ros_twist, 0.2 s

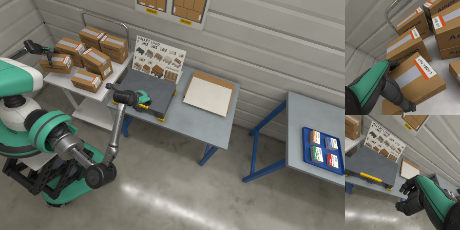R 403 -440 365, 0 1 -100, 100 -8 0, 30, tips 15 24 124, 21 70 125, 4 70 125, -12 70 122, -28 72 109. L 504 380 154, 0 0 -100, -90 -45 0, 96, tips 17 15 121, 21 -113 120, 4 -111 124, -13 -111 120, -28 -104 102. Base. Camera -10 -775 1160, 49 17 -85, 49 -87 11

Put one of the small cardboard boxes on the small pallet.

right_twist: {linear: {x: 0.000, y: 0.000, z: 0.000}, angular: {x: 0.00, y: 0.00, z: 0.00}}
right_gripper: {position: 0.031}
right_thumb: {thumb_x: 0.000, thumb_y: 0.000, thumb_z: 0.000}
right_index: {index_x: 0.000, index_y: 0.000, index_z: 0.000}
right_middle: {middle_x: 0.000, middle_y: 0.000, middle_z: 0.000}
right_ring: {ring_x: 0.000, ring_y: 0.000, ring_z: 0.000}
right_little: {little_x: 0.000, little_y: 0.000, little_z: 0.000}
left_twist: {linear: {x: -0.002, y: 0.002, z: 0.218}, angular: {x: 0.00, y: 0.00, z: 0.00}}
left_gripper: {position: 0.096}
left_thumb: {thumb_x: -0.008, thumb_y: 0.003, thumb_z: -0.004}
left_index: {index_x: 0.000, index_y: 0.000, index_z: 0.000}
left_middle: {middle_x: 0.000, middle_y: 0.000, middle_z: 0.000}
left_ring: {ring_x: 0.000, ring_y: 0.000, ring_z: 0.000}
left_little: {little_x: 0.000, little_y: 0.000, little_z: 0.000}
cmd_vel: {linear: {x: 0.000, y: 0.000}, angular: {z: 0.00}}
